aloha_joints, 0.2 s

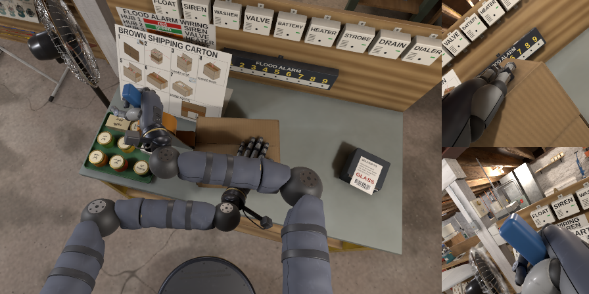R joints 76 15 -79 98 -3 -61 146, 640 126 394, 53 81 -27, 85 -47 25, 10, tips 15 8 124, 21 27 83, 4 39 66, -10 32 63, -18 27 81. L joints 62 -2 -93 93 1 -71 81, 495 -210 139, 38 -20 -90, -81 40 -43, 30, tips 55 -104 74, 27 -144 96, 5 -154 102, -18 -145 98, -40 -123 85. Torso joints 798. Base. Camera 243 -100 992, 37 -2 -93, -7 -100 -1
[1.079, -0.032, -1.630, 1.630, 0.015, -1.242, 1.417, 0.31, 0.055, -0.104, 0.074, 0.027, -0.144, 0.096, 0.005, -0.154, 0.102, -0.018, -0.145, 0.098, -0.040, -0.123, 0.085, 1.322, 0.254, -1.377, 1.715, -0.056, -1.069, 2.549, 0.10, 0.015, 0.008, 0.124, 0.021, 0.027, 0.083, 0.004, 0.039, 0.066, -0.010, 0.032, 0.063, -0.018, 0.027, 0.081, 0.798, 0.000, 0.000, 0.000]

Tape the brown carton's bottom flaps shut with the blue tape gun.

[1.077, -0.032, -1.626, 1.618, 0.038, -1.242, 1.413, 0.28, 0.055, -0.104, 0.074, 0.026, -0.140, 0.101, 0.003, -0.151, 0.104, -0.019, -0.143, 0.099, -0.040, -0.123, 0.085, 1.348, 0.270, -1.362, 1.733, -0.007, -1.077, 2.529, 0.11, 0.015, 0.008, 0.124, 0.022, 0.027, 0.083, 0.005, 0.041, 0.063, -0.009, 0.035, 0.060, -0.016, 0.028, 0.081, 0.798, 0.000, 0.000, 0.000]
